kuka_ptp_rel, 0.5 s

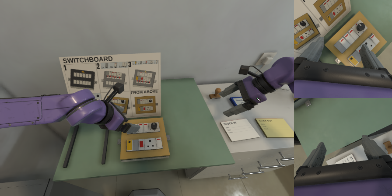R joints 147 91 44 111 86 99 -85, 443 -352 134, 13 48 -87, 97 -26 0, 94. L joints 119 55 73 139 71 64 18, 392 54 128, 33 -43 -84, -79 -61 0, 94. Torso joints 739. Base. Camera 128 -5 552, 65 -4 -76, -6 -100 0

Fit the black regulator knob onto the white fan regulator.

R: PTP_REL {A1 -0.02, A2 -0.02, A3 -0.02, A4 -0.07, A5 0.03, A6 -0.02, A7 -0.06}
L: PTP_REL {A1 6.01, A2 21.59, A3 -0.06, A4 -1.75, A5 15.68, A6 14.29, A7 -42.77}
